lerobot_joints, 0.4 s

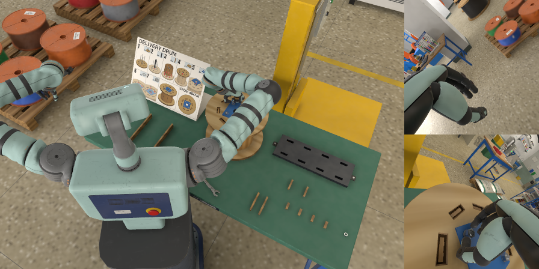R joints 91 68 -101 102 -144 116 -77, 467 -364 197, 0 0 -100, 1 -100 0, 11, tips 15 23 91, 14 56 92, 5 36 62. L joints 102 93 -87 126 122 -127 160, 398 377 348, 0 0 -100, -41 -91 0, 27, tips 13 -20 104, 18 -59 105, 3 -59 105. Torso joints 346. Base. Camera -466 -208 1289, 57 -1 -82, -3 -100 -1
{"right_j1.pos": 90.9, "right_j2.pos": 68.5, "right_j3.pos": -100.9, "right_j4.pos": 101.8, "right_j5.pos": -144.1, "right_j6.pos": 115.6, "right_j7.pos": -76.6, "right_grip.pos": 14, "right_thumb_x.pos": 14.6, "right_thumb_y.pos": 22.5, "right_thumb_z.pos": 90.6, "right_index_x.pos": 14.3, "right_index_y.pos": 56.1, "right_index_z.pos": 91.7, "right_middle_x.pos": 5.2, "right_middle_y.pos": 36.3, "right_middle_z.pos": 62.4, "left_j1.pos": 101.9, "left_j2.pos": 93.2, "left_j3.pos": -87.1, "left_j4.pos": 125.5, "left_j5.pos": 122.1, "left_j6.pos": -127.4, "left_j7.pos": 160.5, "left_grip.pos": 33, "left_thumb_x.pos": 12.6, "left_thumb_y.pos": -20.0, "left_thumb_z.pos": 104.0, "left_index_x.pos": 17.8, "left_index_y.pos": -58.9, "left_index_z.pos": 105.1, "left_middle_x.pos": 3.3, "left_middle_y.pos": -59.3, "left_middle_z.pos": 105.1, "t1.pos": 345.6, "forward.pos": 0.0, "left.pos": 0.0, "turn_left.pos": 0.0}

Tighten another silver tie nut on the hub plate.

{"right_j1.pos": 87.5, "right_j2.pos": 83.1, "right_j3.pos": -100.1, "right_j4.pos": 117.4, "right_j5.pos": -151.1, "right_j6.pos": 82.7, "right_j7.pos": -98.6, "right_grip.pos": 10, "right_thumb_x.pos": 14.6, "right_thumb_y.pos": 23.7, "right_thumb_z.pos": 90.7, "right_index_x.pos": 14.3, "right_index_y.pos": 53.8, "right_index_z.pos": 91.7, "right_middle_x.pos": 5.2, "right_middle_y.pos": 36.5, "right_middle_z.pos": 61.9, "left_j1.pos": 101.8, "left_j2.pos": 93.1, "left_j3.pos": -87.1, "left_j4.pos": 125.4, "left_j5.pos": 121.9, "left_j6.pos": -127.3, "left_j7.pos": 160.4, "left_grip.pos": 33, "left_thumb_x.pos": 12.7, "left_thumb_y.pos": -19.9, "left_thumb_z.pos": 104.0, "left_index_x.pos": 17.8, "left_index_y.pos": -58.9, "left_index_z.pos": 105.1, "left_middle_x.pos": 3.4, "left_middle_y.pos": -58.8, "left_middle_z.pos": 105.1, "t1.pos": 345.8, "forward.pos": 0.0, "left.pos": 0.0, "turn_left.pos": 0.0}
